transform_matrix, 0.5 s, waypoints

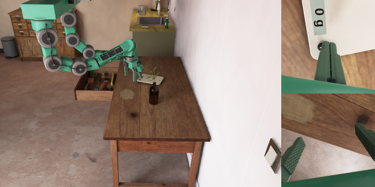R 476 1 965, 1 2 -100, 58 -81 -2, 104. L 557 399 763, 33 8 -94, 78 -59 22, 0. Base. Camera 557 -1644 1753, 0 87 -49, 100 1 1
right matrix: 0.813 0.583 0.006 0.476 0.583 -0.812 0.023 0.001 0.018 -0.016 -1.000 0.965; gripper: 0.104
left matrix: 0.539 0.775 0.329 0.557 0.801 -0.593 0.083 0.399 0.259 0.219 -0.941 0.763; gripper: 0.000
base: 0.000 0.000 0.000

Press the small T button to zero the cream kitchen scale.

right matrix: 0.812 0.583 0.004 0.476 0.583 -0.812 0.023 0.000 0.017 -0.016 -1.000 0.965
left matrix: 0.539 0.774 0.332 0.559 0.801 -0.593 0.084 0.400 0.262 0.220 -0.939 0.733; gripper: 0.001
